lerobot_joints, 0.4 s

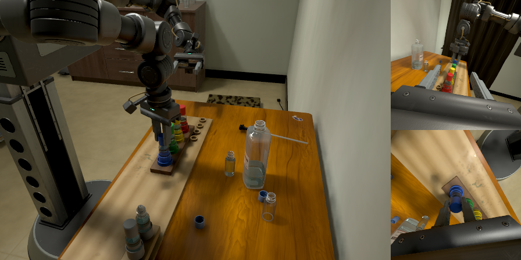R joints 100 13 -116 104 -65 4 111, 488 -111 114, 0 0 -100, -93 37 0, 25. L joints 59 66 -96 111 10 36 -120, 453 191 200, 17 -99 -1, -99 -17 1, 70. Torso joints 705. Base. Camera 794 -728 590, -26 79 -55, 95 31 -2
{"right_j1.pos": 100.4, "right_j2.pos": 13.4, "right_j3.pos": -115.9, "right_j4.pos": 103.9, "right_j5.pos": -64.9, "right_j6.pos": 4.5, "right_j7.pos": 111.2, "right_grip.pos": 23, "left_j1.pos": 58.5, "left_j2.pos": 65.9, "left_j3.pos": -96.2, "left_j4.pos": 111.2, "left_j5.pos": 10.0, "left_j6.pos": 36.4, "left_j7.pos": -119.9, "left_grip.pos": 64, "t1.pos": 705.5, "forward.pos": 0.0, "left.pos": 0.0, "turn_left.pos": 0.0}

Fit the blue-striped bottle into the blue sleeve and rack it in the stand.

{"right_j1.pos": 100.1, "right_j2.pos": 13.3, "right_j3.pos": -116.0, "right_j4.pos": 103.7, "right_j5.pos": -64.7, "right_j6.pos": 4.1, "right_j7.pos": 111.0, "right_grip.pos": 9, "left_j1.pos": 58.5, "left_j2.pos": 65.9, "left_j3.pos": -96.2, "left_j4.pos": 111.1, "left_j5.pos": 10.0, "left_j6.pos": 36.5, "left_j7.pos": -119.9, "left_grip.pos": 64, "t1.pos": 705.4, "forward.pos": 0.0, "left.pos": 0.0, "turn_left.pos": 0.0}
